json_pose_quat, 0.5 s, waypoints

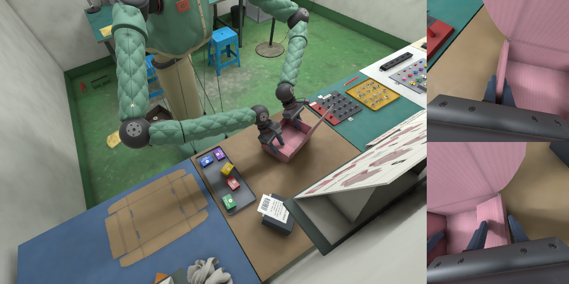R 797 -131 73, 56 12 -82, 3 -99 -12, 46. L 799 81 33, 62 -1 -79, -5 -100 -3, 9. Base. Camera 990 -685 905, -45 37 -81, 73 68 -9
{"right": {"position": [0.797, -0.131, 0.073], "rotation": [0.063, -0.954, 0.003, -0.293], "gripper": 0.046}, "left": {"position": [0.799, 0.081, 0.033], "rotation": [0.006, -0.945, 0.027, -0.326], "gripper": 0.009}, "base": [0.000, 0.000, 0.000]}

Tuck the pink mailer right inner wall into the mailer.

{"right": {"position": [0.793, -0.129, 0.046], "rotation": [-0.009, -0.942, 0.022, -0.334], "gripper": 0.034}, "left": {"position": [0.800, 0.081, 0.032], "rotation": [0.020, -0.942, 0.031, -0.334], "gripper": 0.000}}
